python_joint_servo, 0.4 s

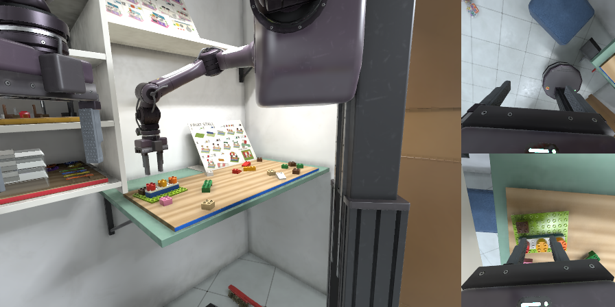R joints 95 30 -120 80 -63 8 -13, 547 -199 107, 1 -1 -100, -45 -89 0, 46. L joints -8 114 5 130 -72 16 135, 348 352 258, 0 0 -100, 0 -100 0, 110. Torso joints 801. Base. Camera 100 560 308, 19 -97 -17, -98 -19 -4
right.servo_j([1.661, 0.530, -2.101, 1.390, -1.103, 0.148, -0.228])
right.gripper.move(0.046)
left.servo_j([-0.139, 1.993, 0.092, 2.269, -1.248, 0.279, 2.365])
left.gripper.move(0.110)
torso.move(0.801)
base.move(0.000, 0.000, 0.000)

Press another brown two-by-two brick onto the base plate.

right.servo_j([1.718, 0.886, -2.158, 1.755, -1.086, 0.003, -0.294])
left.servo_j([-0.150, 1.992, 0.091, 2.266, -1.241, 0.271, 2.363])
torso.move(0.804)
